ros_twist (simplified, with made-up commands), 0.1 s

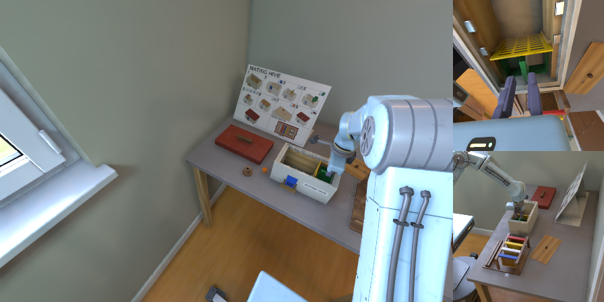R 573 144 108, 1 0 -100, 100 7 1, 21. Base. Camera 8 229 640, 59 38 -72, 54 -84 0

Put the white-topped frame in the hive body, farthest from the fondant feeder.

twist: {linear: {x: 0.002, y: -0.104, z: 0.111}, angular: {x: 0.00, y: 0.02, z: 0.94}}
gripper: {position: 0.031}
cmd_vel: {linear: {x: 0.000, y: 0.000}, angular: {z: 0.00}}
